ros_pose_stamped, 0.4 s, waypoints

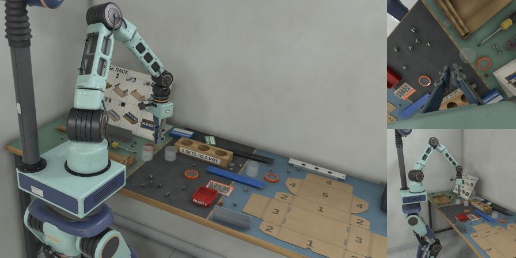R 459 -4 121, -1 0 -100, 35 94 0, 11. Base. Camera -849 -799 962, 80 39 -45, 48 -87 9
pose: {position: {x: 0.4588, y: -0.0040, z: 0.1209}, orientation: {x: -0.177, y: -0.984, z: 0.002, w: 0.003}}
gripper: {position: 0.0112}
base: {forward: 0.0000, left: 0.0000, turn_left: 0.000}

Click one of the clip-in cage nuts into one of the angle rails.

pose: {position: {x: 0.4591, y: -0.0040, z: 0.1207}, orientation: {x: -0.177, y: -0.984, z: 0.001, w: 0.003}}
gripper: {position: 0.0004}
base: {forward: 0.0362, left: 0.0580, turn_left: 0.047}
